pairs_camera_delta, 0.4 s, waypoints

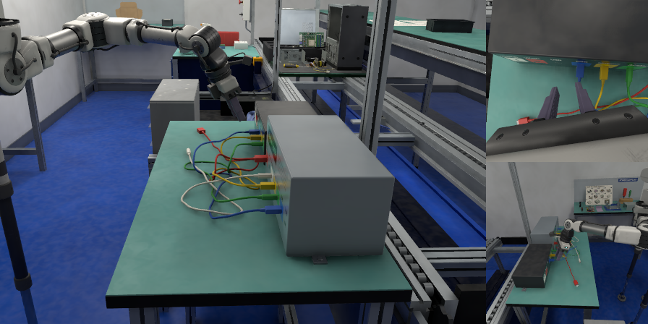R -14 -136 1238, 38 79 48, 35 36 -87, 32. Base. Camera 428, 2 -93 -37

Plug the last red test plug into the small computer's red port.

position x=-31 y=-8 z=+30 rotation rx=+0.0 ry=-23.8 rz=-9.2 | base forward=+0 left=+0 turn_left=+0.0
